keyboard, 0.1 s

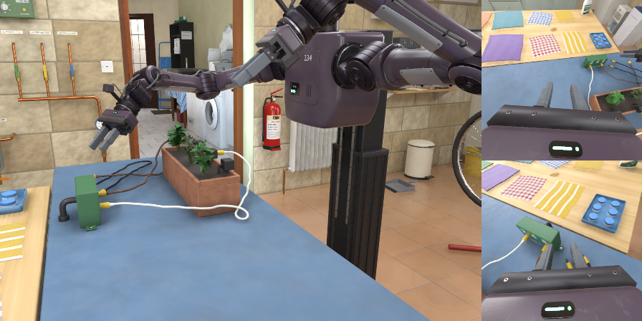R -404 246 1049, -42 64 -64, -84 0 55, 34. L -3 42 727, -75 65 -13, -17 0 99, 34. Base. Camera 1222, 0 27 96, 100 0 0

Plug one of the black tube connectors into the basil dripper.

R> a1 f11 w11 q4
